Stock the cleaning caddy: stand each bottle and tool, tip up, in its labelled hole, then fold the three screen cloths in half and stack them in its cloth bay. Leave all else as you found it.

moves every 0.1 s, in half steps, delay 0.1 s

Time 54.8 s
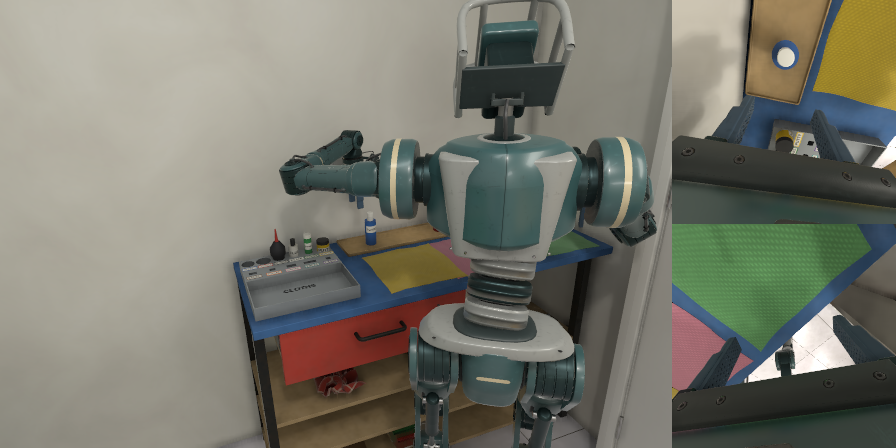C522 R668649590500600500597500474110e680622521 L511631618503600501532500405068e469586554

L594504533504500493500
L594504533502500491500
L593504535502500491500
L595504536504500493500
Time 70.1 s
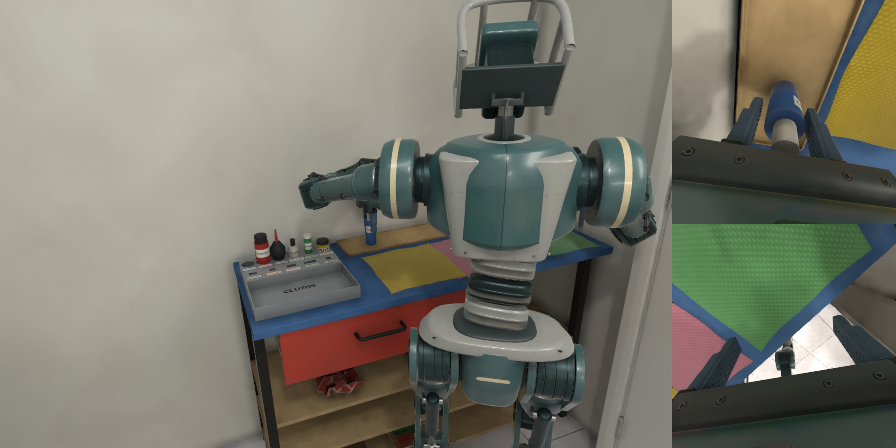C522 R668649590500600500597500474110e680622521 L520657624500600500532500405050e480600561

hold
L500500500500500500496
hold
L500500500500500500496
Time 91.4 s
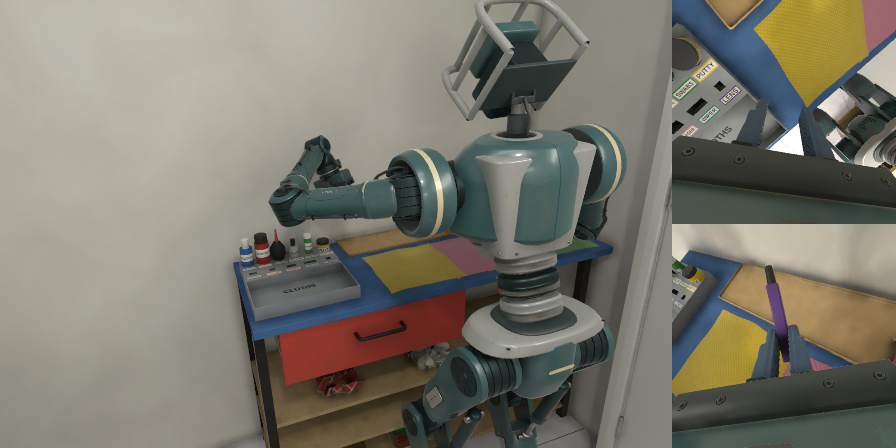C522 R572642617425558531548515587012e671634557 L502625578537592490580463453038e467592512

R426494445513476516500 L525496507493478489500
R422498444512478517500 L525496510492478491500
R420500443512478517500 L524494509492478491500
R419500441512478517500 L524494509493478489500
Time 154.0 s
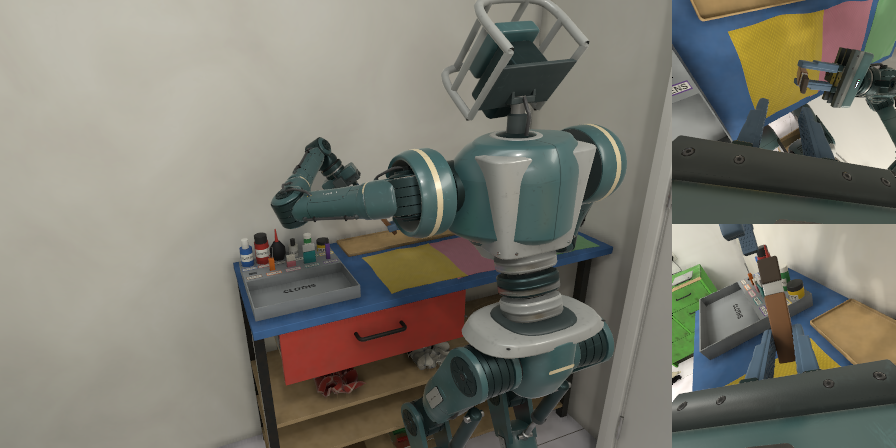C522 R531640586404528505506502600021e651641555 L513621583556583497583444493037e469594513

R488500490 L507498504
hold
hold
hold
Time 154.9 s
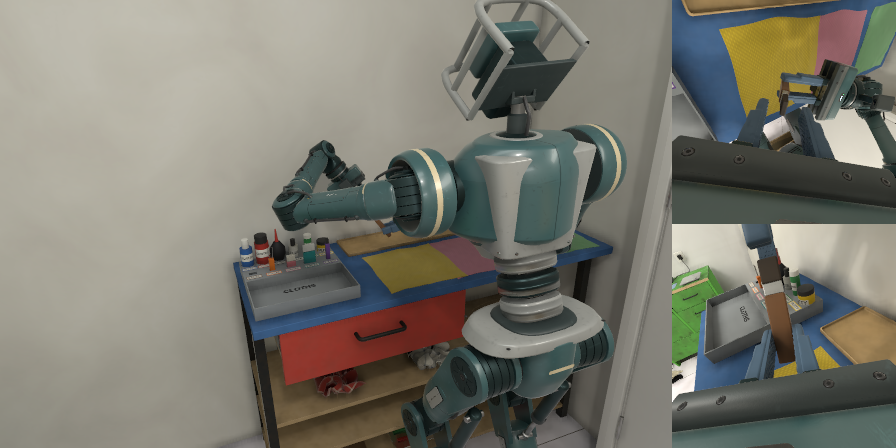C522 R527640583404526503503500600021e649642554 L517624584557582499582443499037e469595513

L531544500500500500500e504512501
L528542500e504512501
L524534499
L517526498
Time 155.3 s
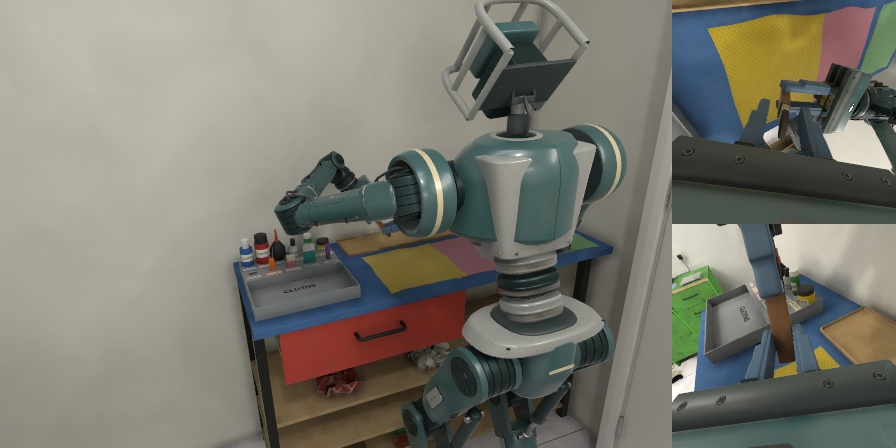C522 R527640583404526503503500600021e649642554 L523633584557582499582443498034e470599513

L511516499500500500497
L506508499
hold
hold
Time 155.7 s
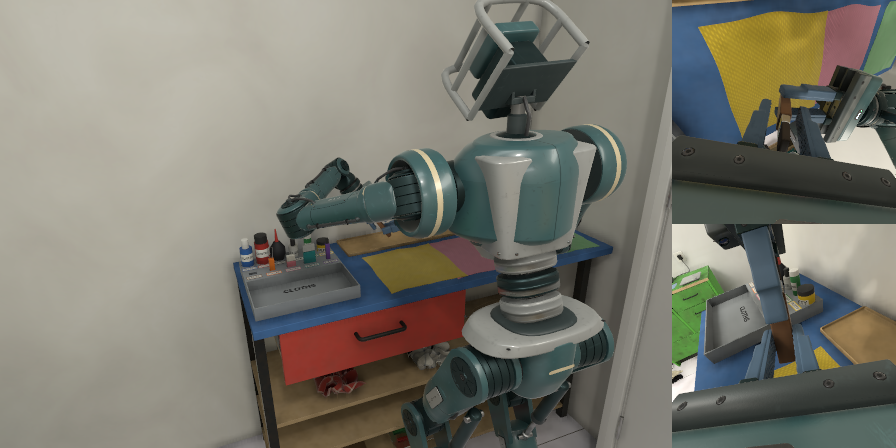C522 R527640583404526503503500600021e649642554 L526637584557582499582443498031e471601513

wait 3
L499500502500500500496
hold
L500500500500500500496
L501500498500500500496
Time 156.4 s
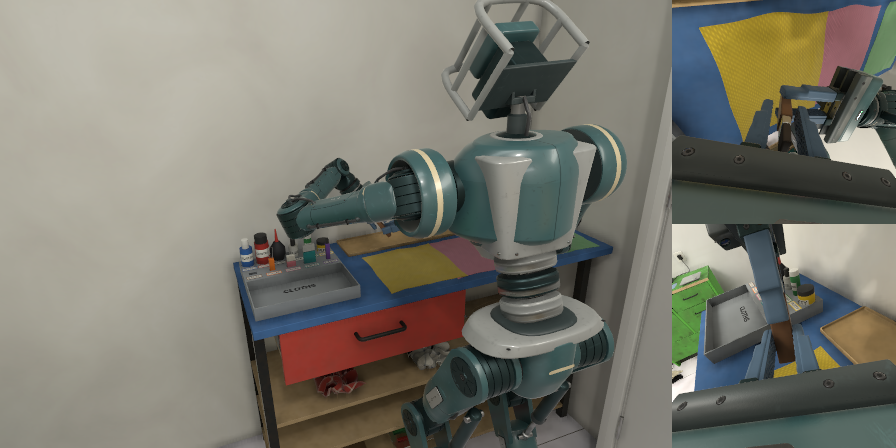C522 R527640583404526503503500600021e649642554 L526637584557582499582443498027e471601514

L500500500
L500500500500500500496
hold
L500500500500500500496
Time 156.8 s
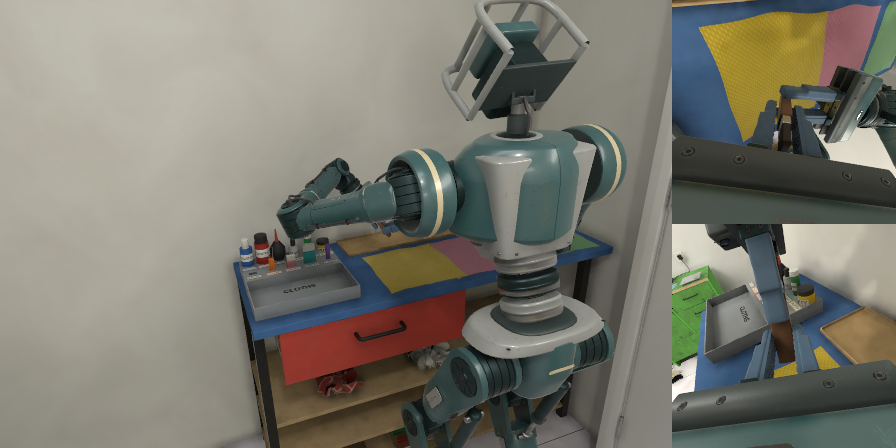C522 R527640583404526503503500600021e649642554 L526637584557582499582443498019e471601513

hold
L500500500500500500496
hold
L500500500500500500497
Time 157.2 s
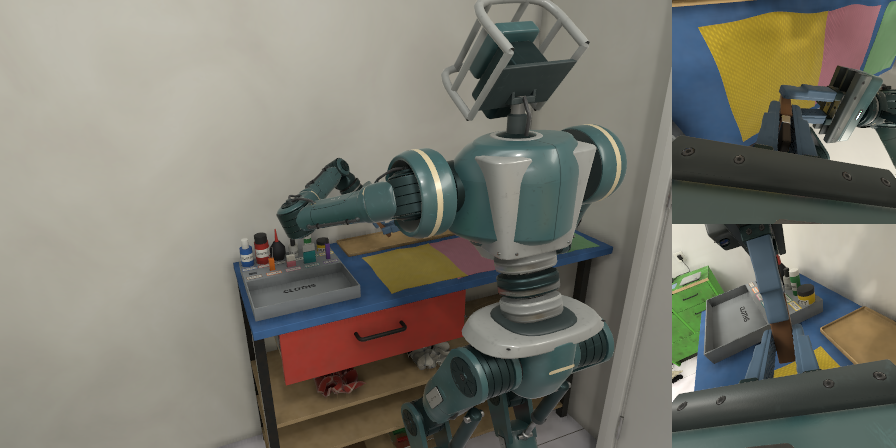C522 R527640583403526503503500600021e649642554 L526637584557582499582443498012e471601513

hold
L500500500500500500497
hold
hold
R500500500500498500519
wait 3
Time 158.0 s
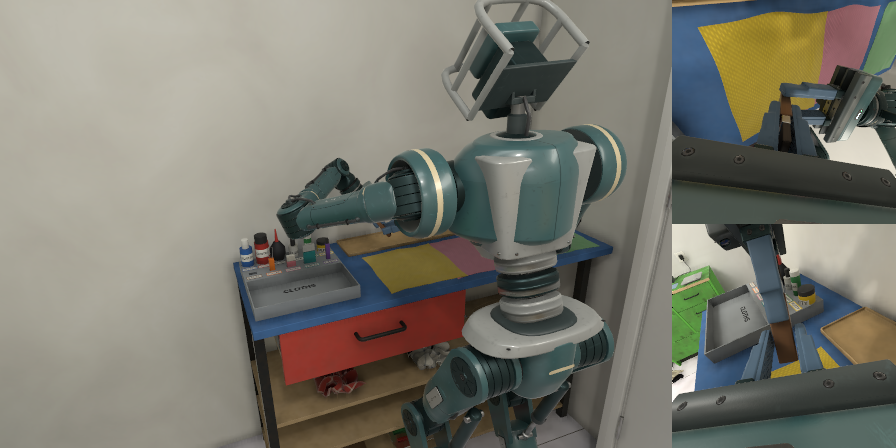C522 R527640583403526502502500600031e649642555 L526637584557582499582443498012e471601513

hold
hold
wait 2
R511498499 L492488501
R523494498 L482476500
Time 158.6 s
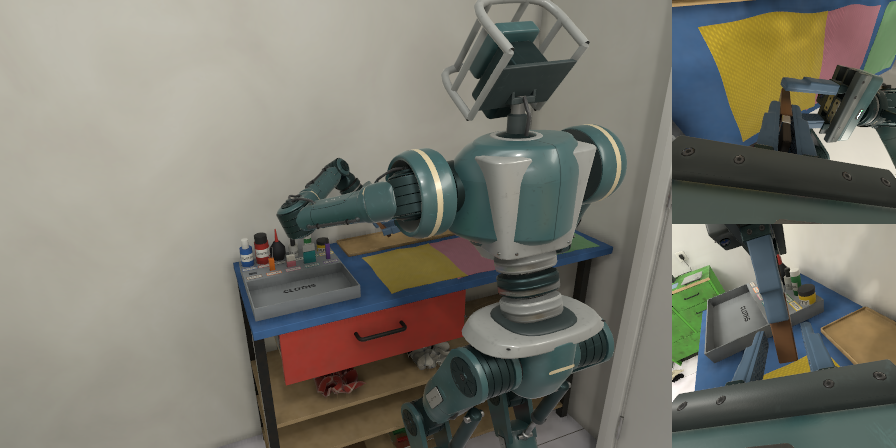C522 R527640583403526502502500600040e649642555 L526637584557582499582443498012e471601513

R537492499501500498500 L468470495502508504500
R544492500502500494500 L459474487505516507500
R544498500503498487500 L456482482507522511500
R537504499502496481500 L457490480508526512500
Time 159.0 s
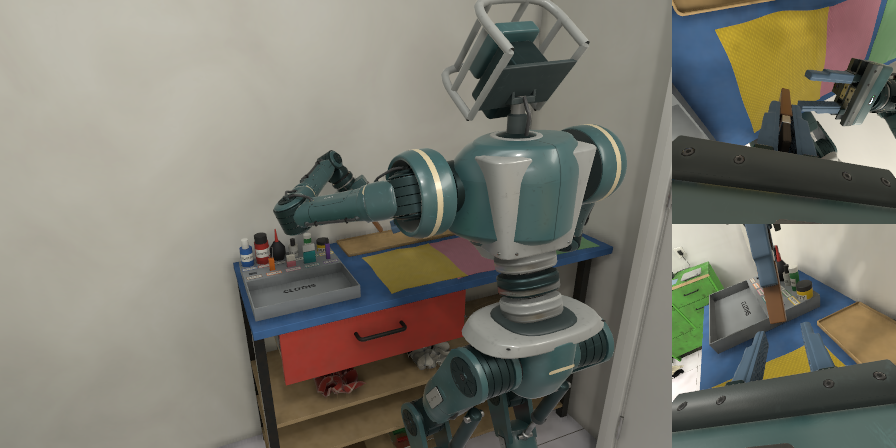C522 R535639583404529502502499600040e655641555 L519631582554584497584446491012e469598513

R528506500502494478500 L457496480510530513500
R524510499502494476500 L458500479510530513500
R521510499503494477500 L458498479508528512500
R518512500503494477500 L458498479508528512500
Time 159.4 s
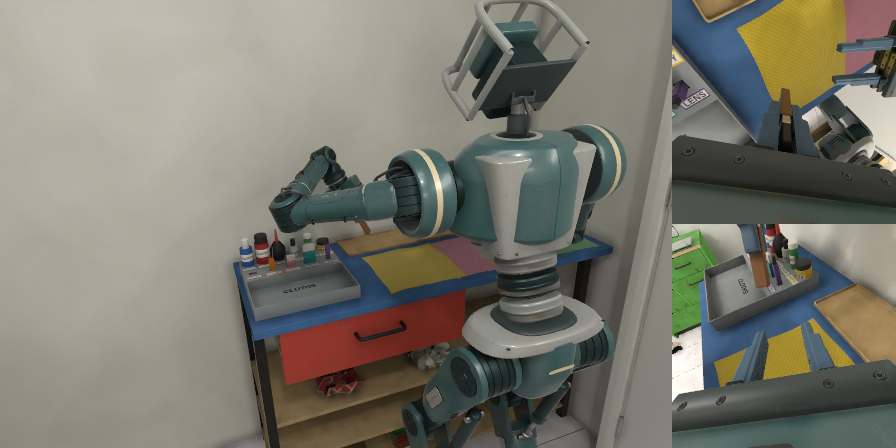C522 R542641583410544499498497600040e660637558 L510630577545589493584455469012e467595510

R517510501503494477500 L457498480508528512500
R517510501503494477500 L457498480507528514500
R518512500503494477500 L457498480509528515500
R518512500503496477503 L458498479510530513500
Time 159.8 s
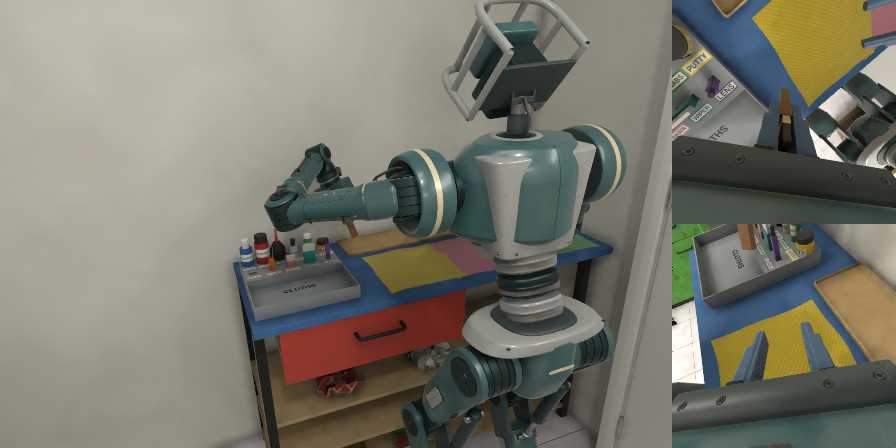C522 R545643583419559497493495600040e659633563 L501630573534593490579465450012e465593507

R517510501503496477500 L458498479508530512500
R517510501503494477500 L457498480508528512500e488484477
R517510501503494477500 L458498481510528513500
R517510501503494477500 L458496481510528513500
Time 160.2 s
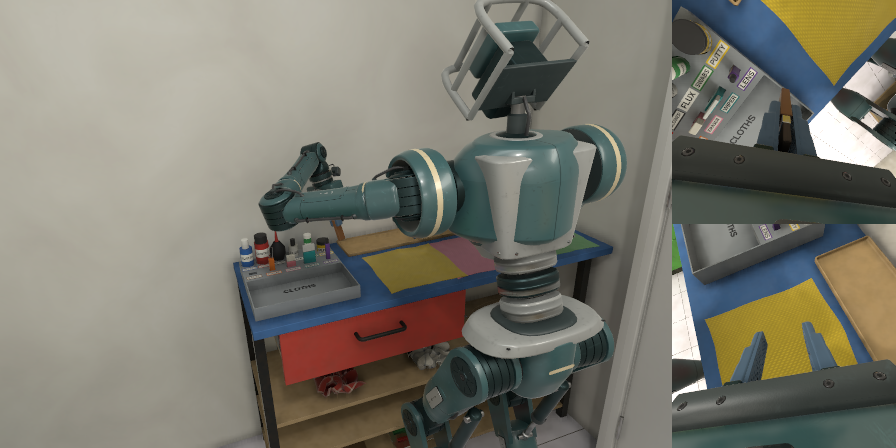C522 R549645583430572496489494599043e658629568 L491629569523597490569476432012e463591503

R518510500503494477500 L457498480508528512500
R518510500503496477500 L453498482508528512500
R517510501502496476500 L443498482508528512500
R517510501503494477500 L430498481508526512500
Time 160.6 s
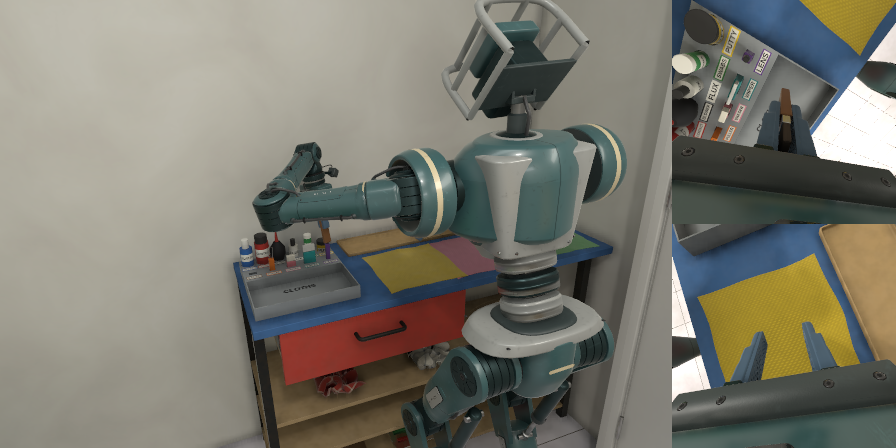C522 R553648583444582496484494599043e656625571 L482629565512599493555487417012e460588497

R518510500503494477500 L416502483508520509500
R520508501503494477500 L406504485505514507500
R519508502503496477500 L402504487503512505500
R519510502503496477500 L402504487503510505500
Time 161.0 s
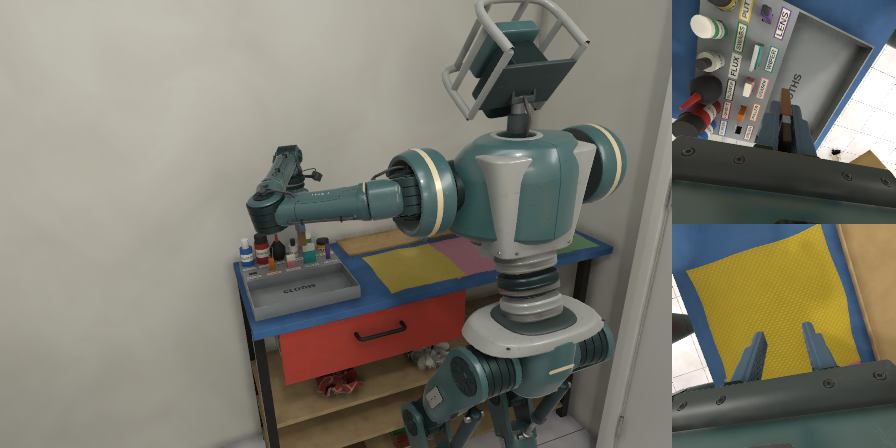C522 R557649583459591496479495598043e652621575 L464629561506600496543494410012e458587490

R517508501503494477500 L402504487503510505500
R518506500503494477500 L404506488503510505500
R520508501503496477500 L404506488503510505500
R519508502503496477503 L407510491503510505500e499490504
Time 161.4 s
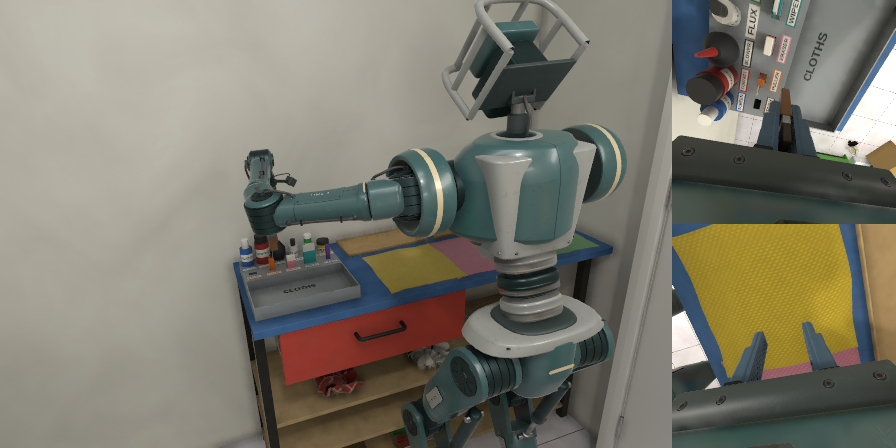C522 R561651584475597497474496597043e648618578 L443630558502600498537498407012e458586487

R519508502503494477500 L422530506502508504500
R519506502503494477500 L443552523
R517506501502496478500 L467566527500502503500
R514504501501496483500 L485562521
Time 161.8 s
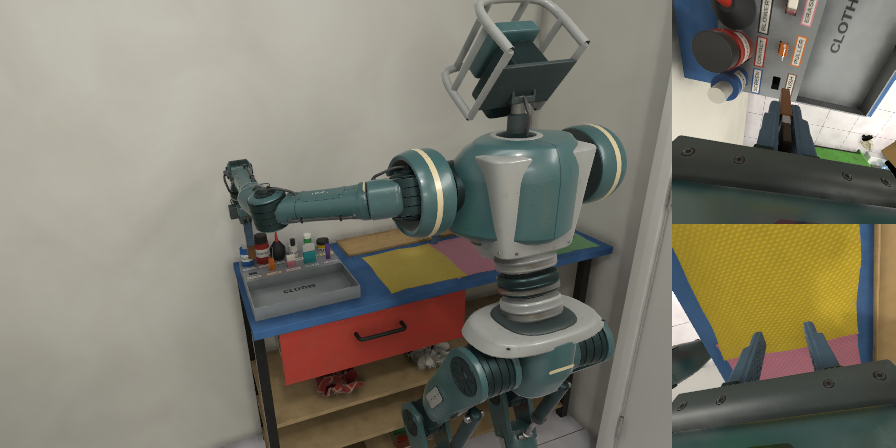C522 R565653584491600499470498596046e644615579 L428638560500600499533499405012e459586491

R510504500502496488500 L497548513
R507502501501498493500e496486507 L501534506
R503502500501500496500 L502518501
hold
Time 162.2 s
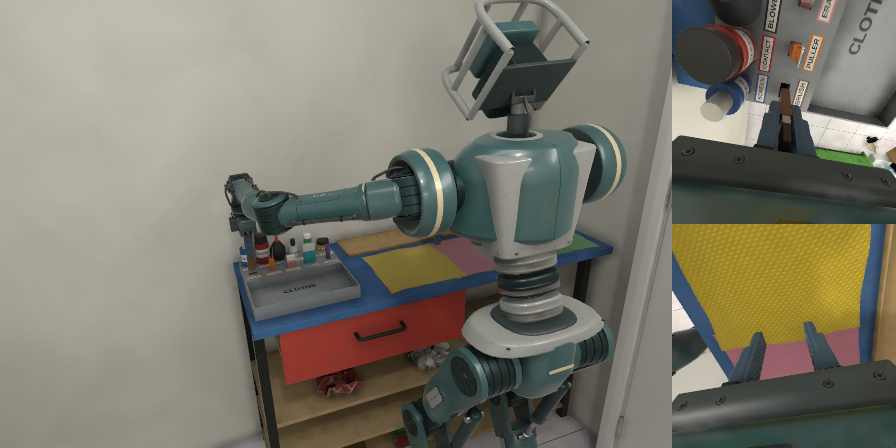C522 R567653584499600500469500595046e641613581 L426647562499600499532500405012e460590495

R500500500
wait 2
L500502500
L500504500
L502506501
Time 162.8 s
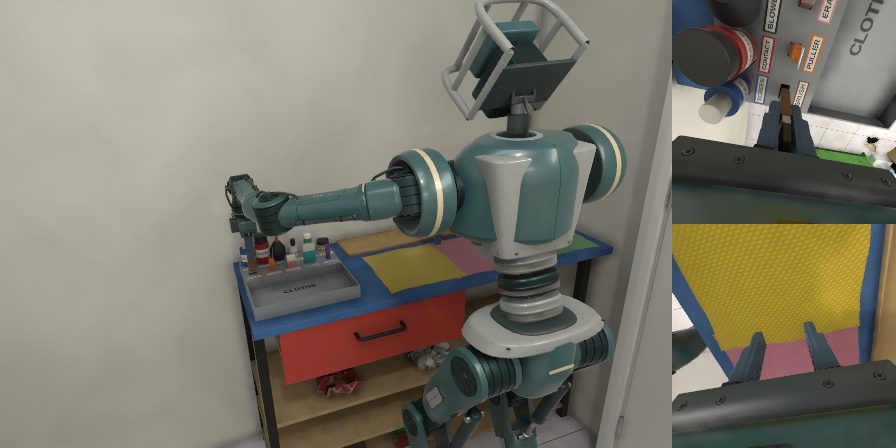C522 R567654584500600500469500595046e641613581 L427647562499600500532500405012e460590495

L502510501
L500512500
L500512500
L500510500
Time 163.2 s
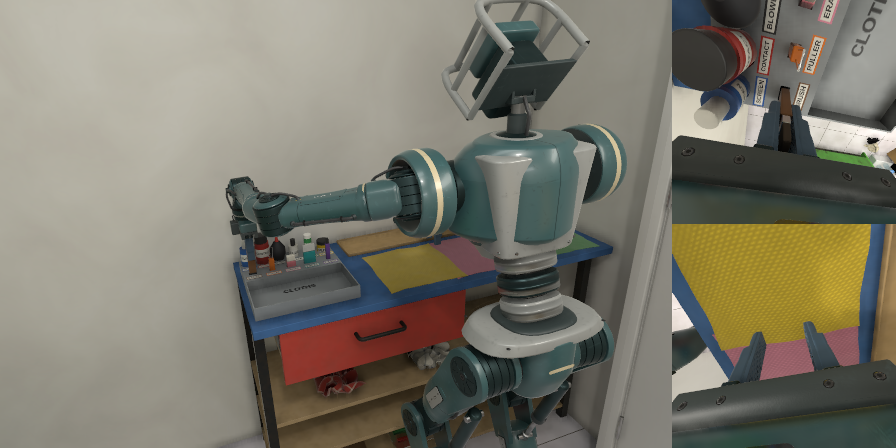C522 R567654584500600500469500595046e641613581 L427650562499600500532500405012e460591495

L500510500
L500512500
L500512500
L500512500
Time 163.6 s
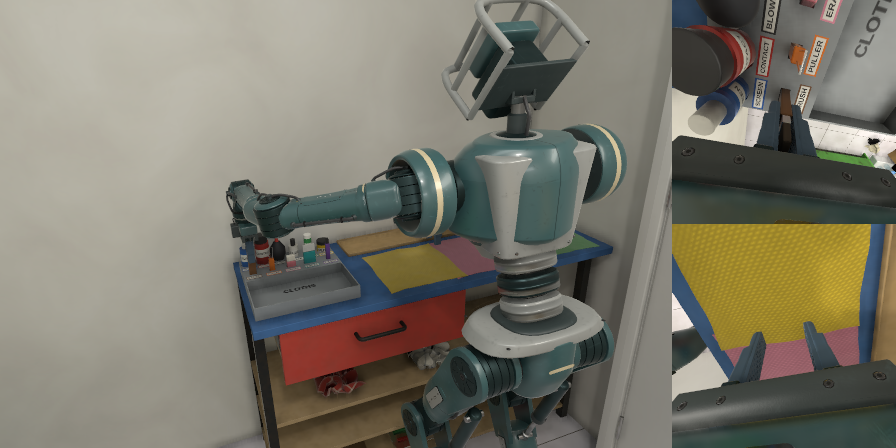C522 R567654584500600500469500595046e641613581 L427652562499600500532500405012e461592495

L500512500
L500512500
L500510500
L500510500
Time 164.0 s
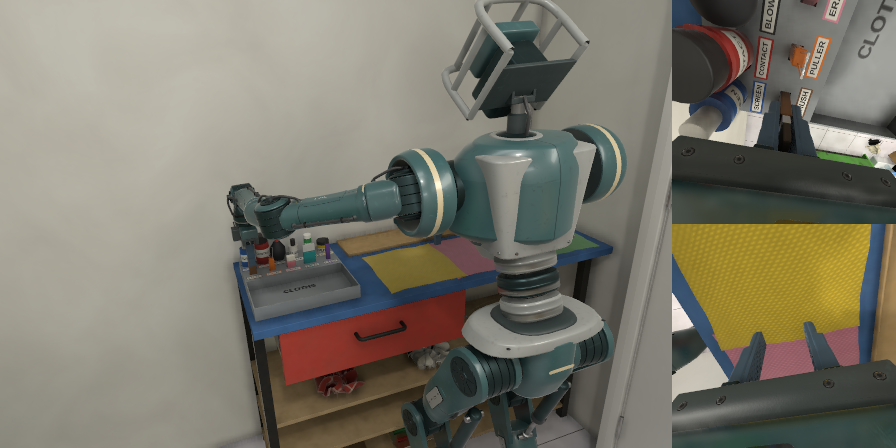C522 R567654584500600500469500595046e641613581 L427654562499600500532500405012e461593496

L500512500
L500512500
L500510500
L500506500
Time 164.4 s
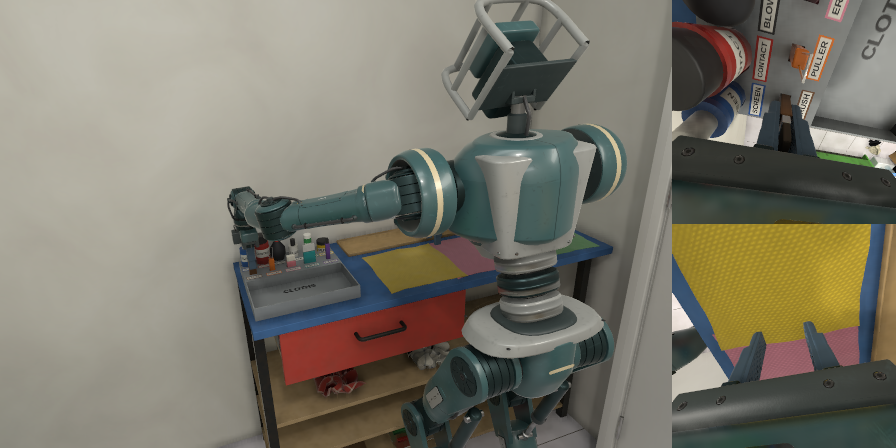C522 R567654584500600500469500595046e641613581 L427657562499600500532500405012e461594496

L502504501
hold
hold
L500500500
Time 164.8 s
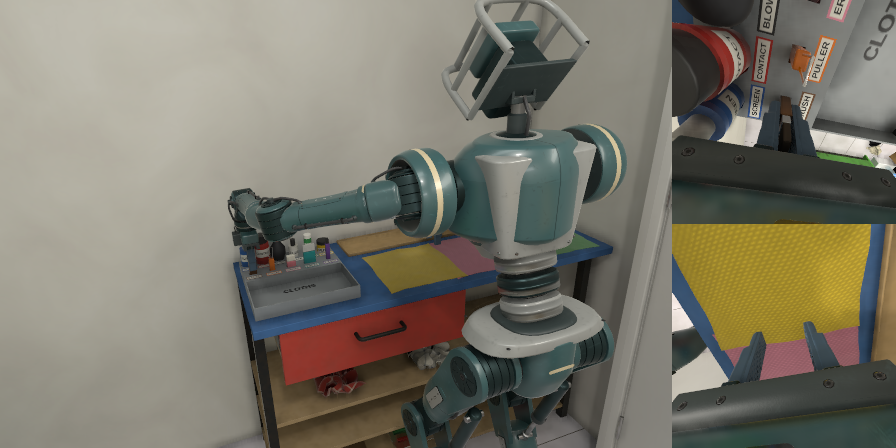C522 R567654584500600500469500595046e641613581 L427658562499600500532500405012e461594496

hold
L500500500501500498519
hold
hold
hold
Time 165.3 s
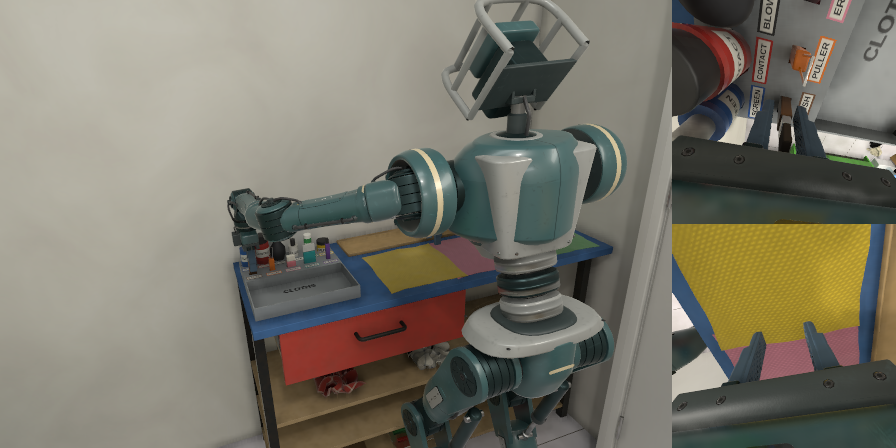C522 R567654584500600500469500595046e641613581 L427658562500600500532500405030e461594496

hold
hold
hold
hold
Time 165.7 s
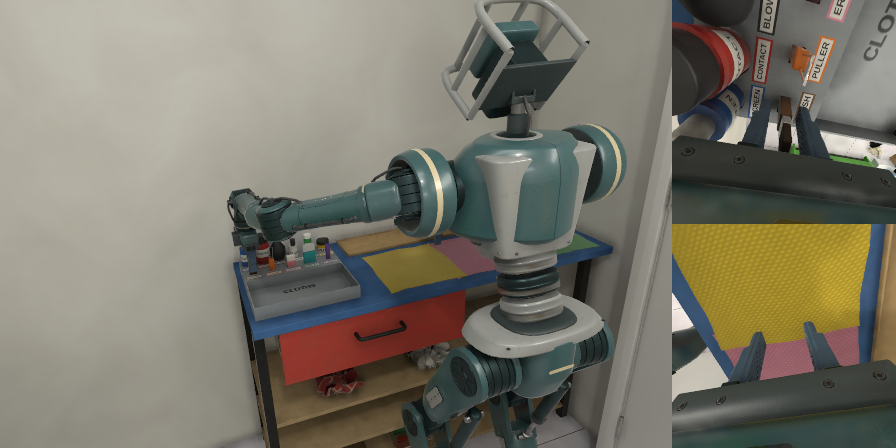C522 R567654584500600500469500595046e641613581 L427658562500600500532500405031e461594496

hold
hold
hold
hold
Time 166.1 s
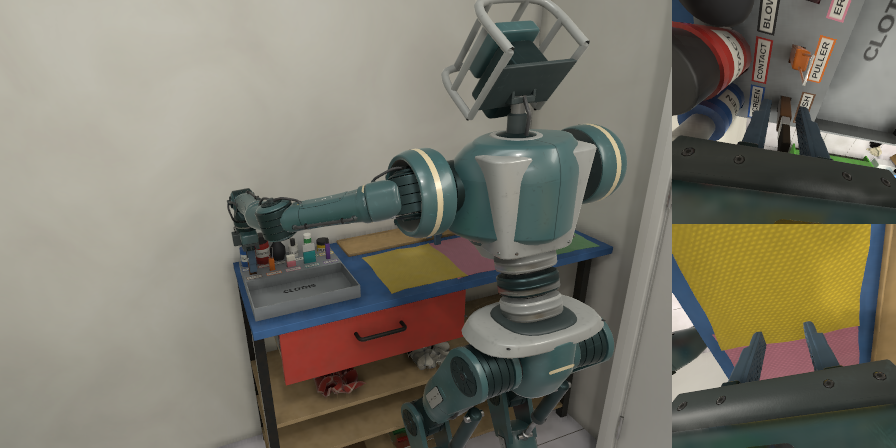C522 R567654584500600500469500595046e641613581 L427658562500600500532500405031e461594496

L500498500
R500502500 L500486500
R500504500 L500468500
R501506498 L499448502
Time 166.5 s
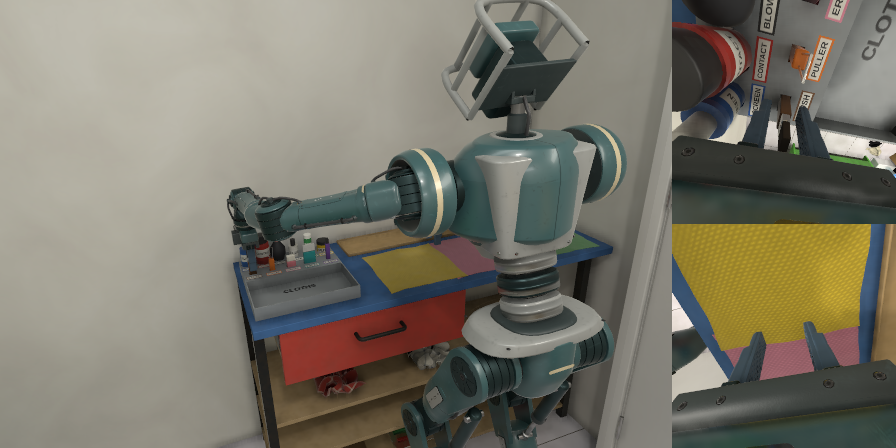C522 R567654584500600500469500595046e641613581 L427656562500600500532500405031e461594496

R501508498 L500432500
R500508500 L503418500
R500510500 L511412499498502499500
R500510500 L540432499e493474484
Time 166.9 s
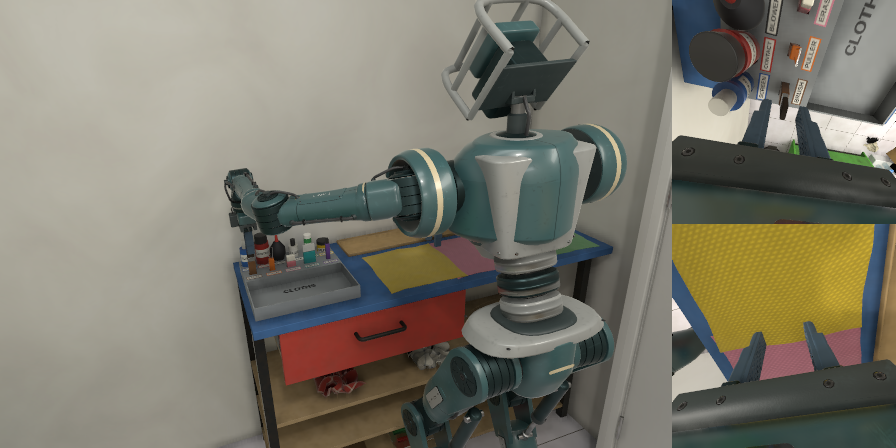C522 R567655584500600500469500595046e642613581 L427641562500600500532500405031e460589495

R500510500 L571462499e491482470
R500510500 L591486497e493498471
R500510500 L596498496500500500500e496508473
R500510500 L598506497e497504482
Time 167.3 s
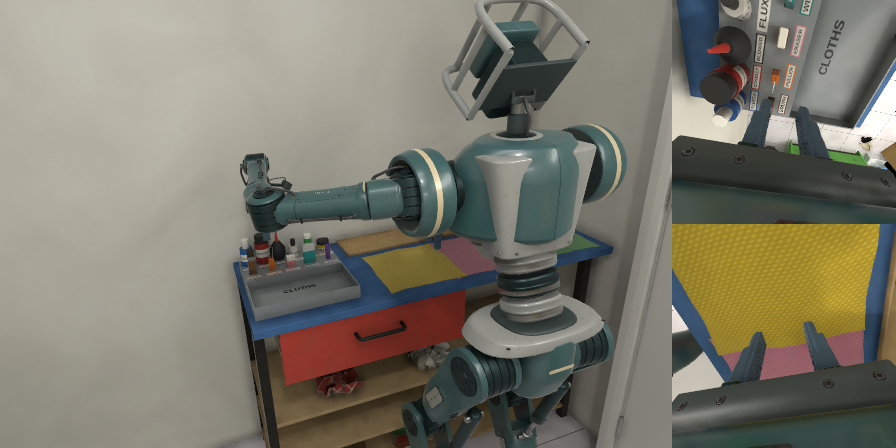C522 R567658584500600500469500595046e642614580 L442633562500600500531500405031e458586490

R500510500 L598506497e499506489
R500512500 L599506496e500504497
R500510500 L599506496e502508504
R500510500 L598508500e504512514
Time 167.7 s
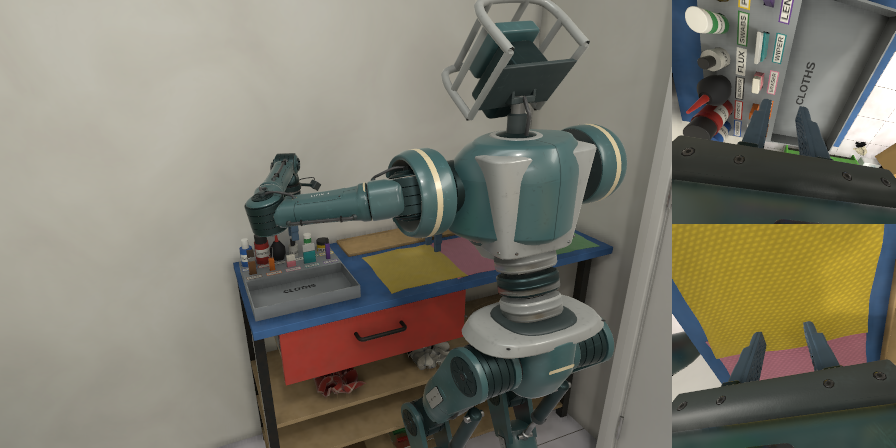C522 R567660584500600500469500595046e642615580 L463634561499600500531500405031e458587487

R500510500 L597510504498500499503e507512526
R500512500 L597516507
R500510500 L596518512500500500503
R500510500 L594522515
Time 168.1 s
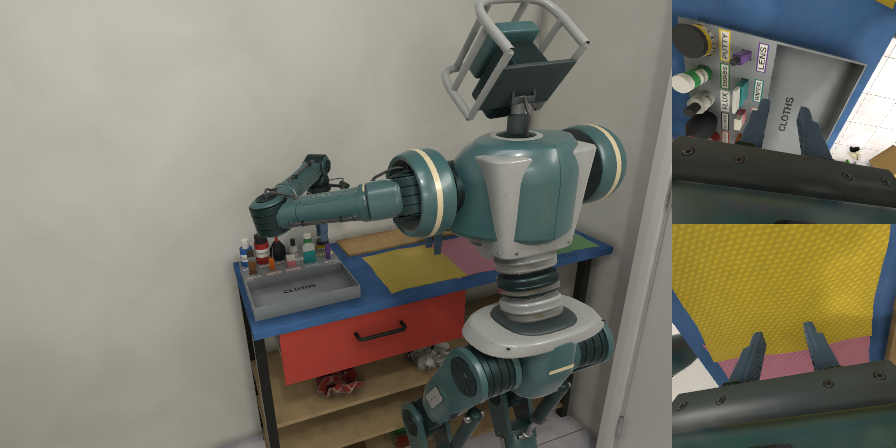C522 R567662584500600500469500595046e642616579 L484637562499600499531500405037e459589491

R500510500 L591524518
R500510500 L592526521
R500510500 L592526521500500497506
R500510500 L592526521
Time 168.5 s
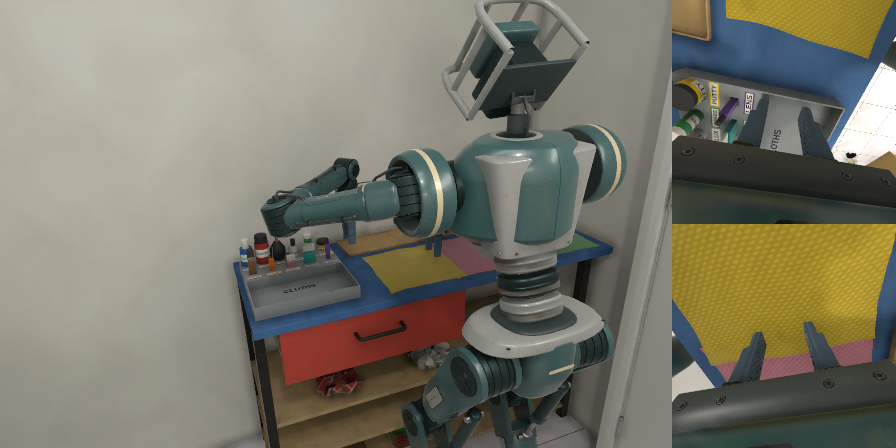C522 R567664584500600500469500595046e642617579 L504642567499600499532500405041e463595502

R500510500 L593528519e536520558
R500510500 L590532519
R500512500 L583538519500500500504
R500512500 L565558515
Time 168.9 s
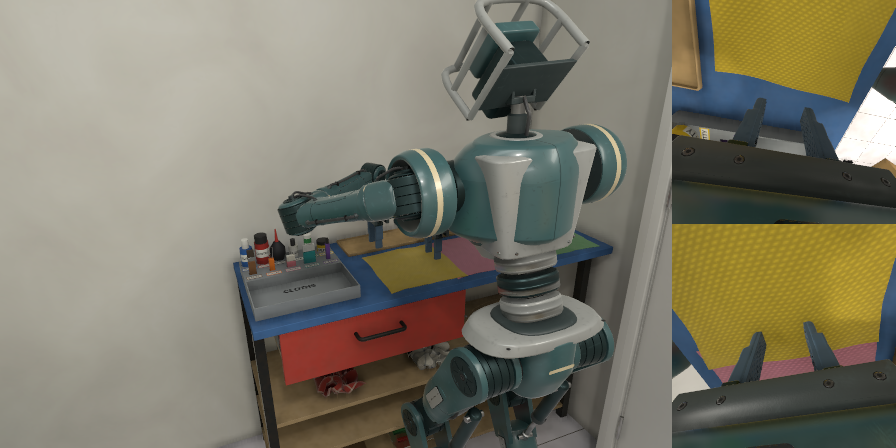C522 R567666584500600500469500595046e642617578 L523648571500600499532499405046e471599515

R500510500 L546574510
R500508500500498500500 L523576503
R500506500 L507568501
R500506500 L500552500
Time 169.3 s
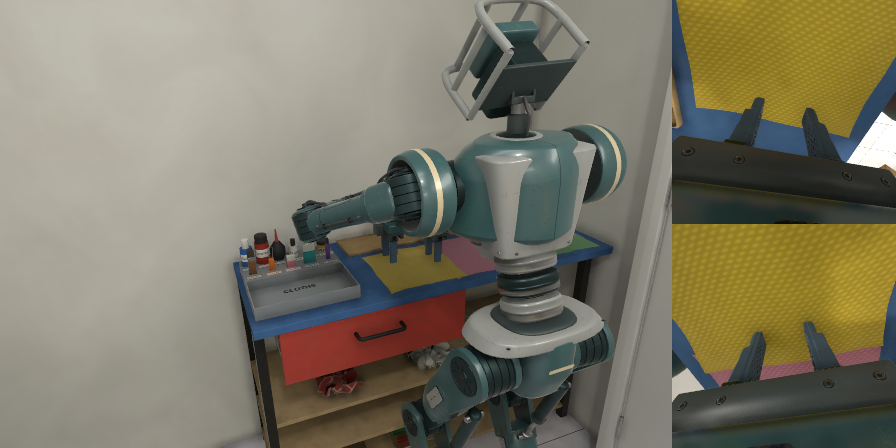C522 R567669584500600500468500595046e642618578 L531663572500600499532499405047e478607520

L500532500
L500516500
hold
hold
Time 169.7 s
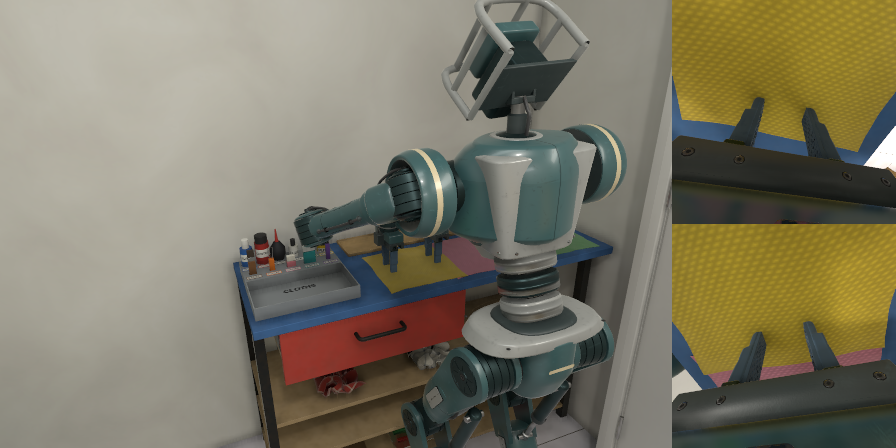C522 R567669584500600500468500595046e642618578 L531669573500600499532499405047e480610519

hold
R500502500
R500504497 L498504499
R500506497 L500506500
R501506498 L500508500
R500508500 L500506500
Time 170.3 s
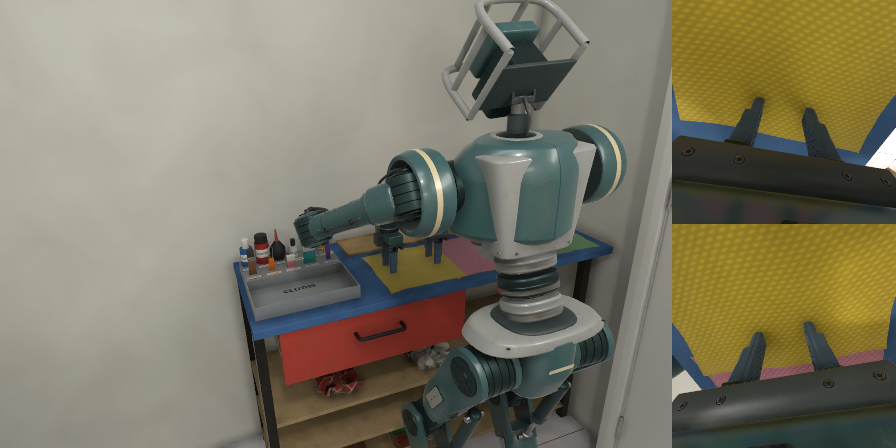C522 R567670584500600500468500595046e642619578 L531670572500600499532499405047e480611519

R500508500 L500506500
R500506500 L499506502
R500506500 L500508500
R500508500500500500497 L500508500
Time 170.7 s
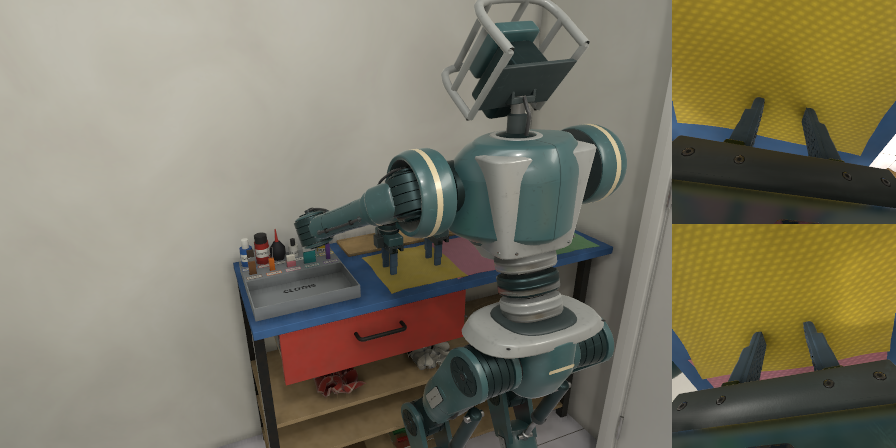C522 R567671584500600500468500595046e642619577 L531671573500600499532499405047e480611519

R500510500 L500508500
R502508501
hold
R502506501500500500497 L500508500500500500494
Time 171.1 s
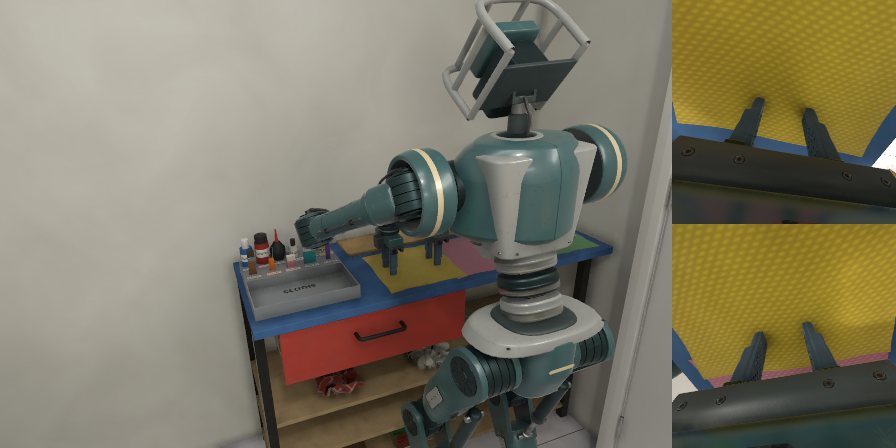C522 R567671584500600500468500595043e642619577 L531672573500600500532500405047e480611518

R502506501500500500508
L500506500
L500506500
R500508503500500500495 L500506500498500499496
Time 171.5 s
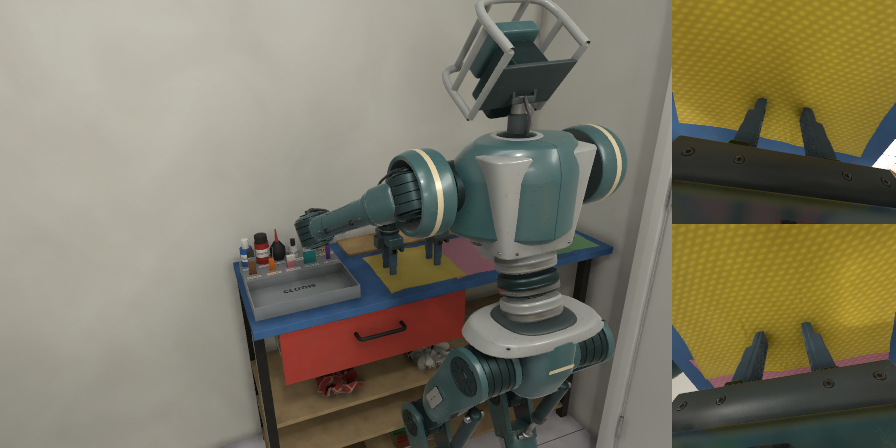C522 R567671584500600500468500595041e642619577 L531672573500600500532500405041e480611518

hold
R500506503
hold
R500506500500500500496 L500506497500500500496
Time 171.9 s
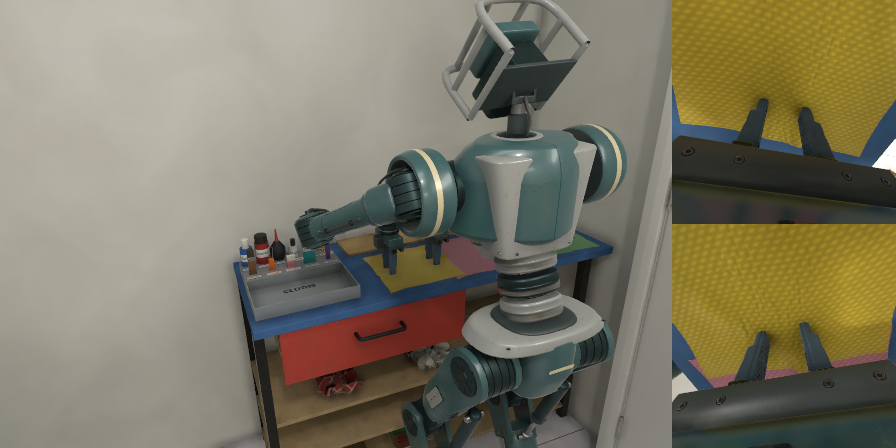C522 R567671584500600500468500595037e642619577 L531672573500600500532500405038e480611518

hold
hold
L500508500
R502506501500500500495 L500508500497500500496
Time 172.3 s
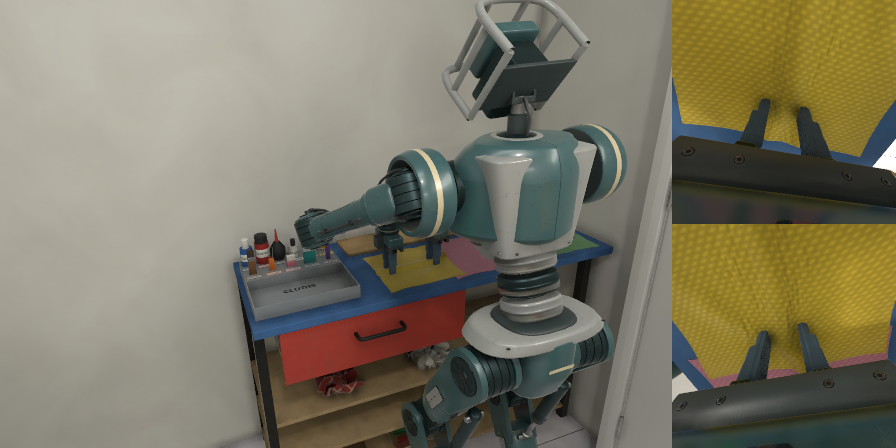C522 R567671584500600500468500595033e642619577 L531672573500600500532500405034e480611518

hold
R502508501 L500506497
hold
R502506501500500500496 L500506497500500500495
L500508497
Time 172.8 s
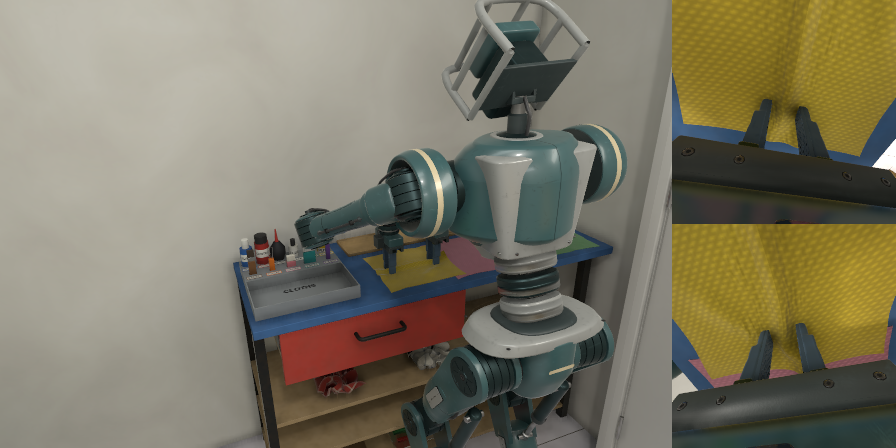C522 R567671584500600500468500595029e642619577 L531672573500600500532500405030e480611519

hold
hold
R502508501500500500495 L498508499497500500496
hold
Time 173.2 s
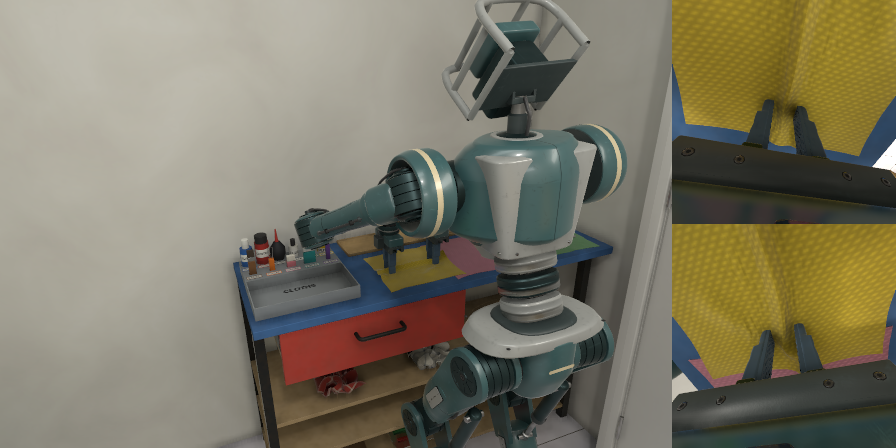C522 R567671584500600500468500595022e642619577 L531672573500600500532500405022e480611518

L498506499
L498506499500500500500
R502506501500500500496 L498508499500500500495
hold
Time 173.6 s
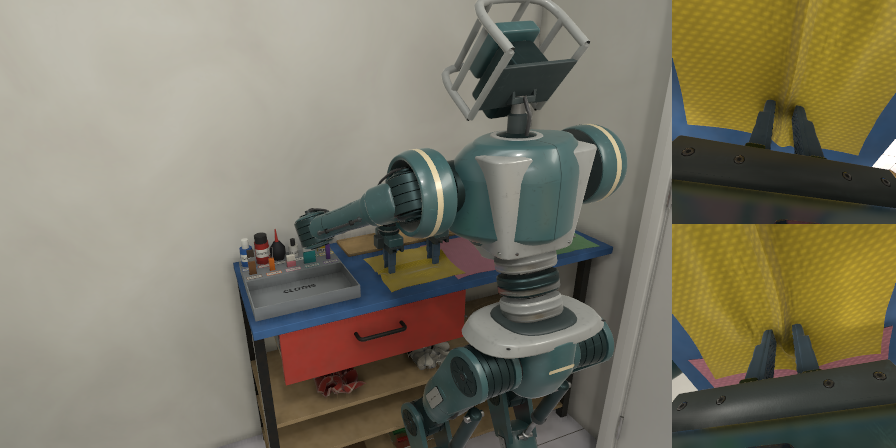C522 R567671584500600500468500595018e642619577 L531672573500600500532500405018e480611518

L498506499
R502508501
R502508501500500500495 L498506499498500499496
L498508499
R502506501
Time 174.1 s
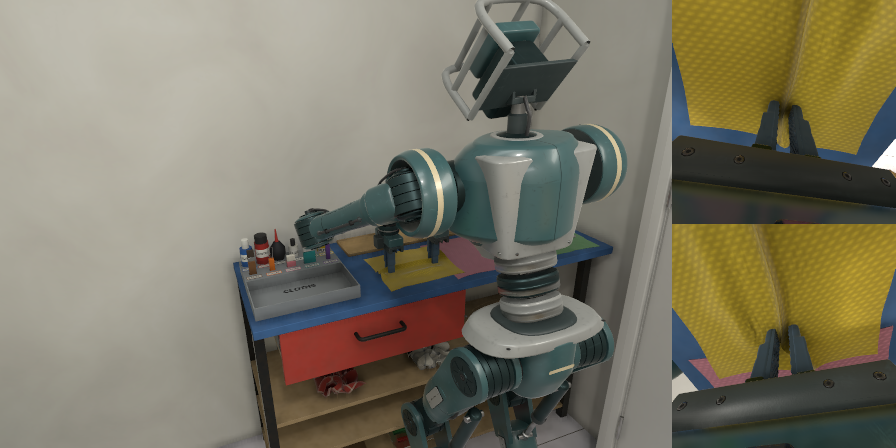C522 R567671584500600500468500595013e642619577 L531672573500600500532500405014e480611518

L498508499499500502500
R502508501501500498493 L498506499499500502493
R502508501501500498493 L498506499499500502493
hold
R500506503 L498508499500500500495
